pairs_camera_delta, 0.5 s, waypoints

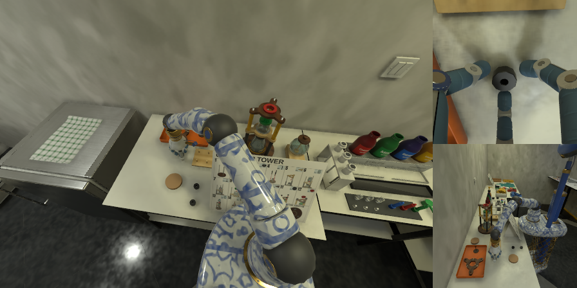R -194 56 902, 0 60 80, -64 61 -46, 38, tips 0 -27 147, 24 13 147, -24 13 147. Base. Head 8 53. Camera 775, 0 -60 -80

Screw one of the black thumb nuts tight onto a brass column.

position x=+1 y=+0 z=+0 rotation rx=+0.1 ry=+0.0 rz=+0.0 grip=-14 thumb thumb_x=+0 thumb_y=+8 thumb_z=+0 index index_x=-6 index_y=-4 index_z=+0 middle middle_x=+6 middle_y=-4 middle_z=+0 | base forward=+0 left=+0 turn_left=+0.0
